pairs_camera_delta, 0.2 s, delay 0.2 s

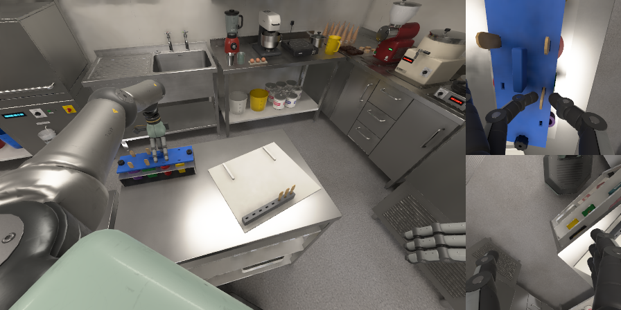R 414 199 336, 0 68 74, -90 -32 29, 126, tips 0 -75 145, 23 74 147, 0 74 147, -23 74 147. L -336 -35 893, 2 75 66, -22 -64 74, 14, tips 0 17 145, 23 -101 131, 0 -15 146, -23 -99 132. Base. Head 25 47. Camera 750, 0 -68 -74

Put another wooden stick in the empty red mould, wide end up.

R: position x=+0 y=+0 z=+0 rotation rx=+0.0 ry=+0.0 rz=+0.0 | L: position x=+22 y=-21 z=-38 rotation rx=-0.1 ry=-0.3 rz=-0.4 grip=+4 thumb thumb_x=+0 thumb_y=+2 thumb_z=+0 index index_x=+0 index_y=-3 index_z=-3 middle middle_x=+0 middle_y=-2 middle_z=+0 ring ring_x=+0 ring_y=-4 ring_z=-4 | base forward=+0 left=+0 turn_left=+0.0 | head pan=-0.1 tilt=+0.0
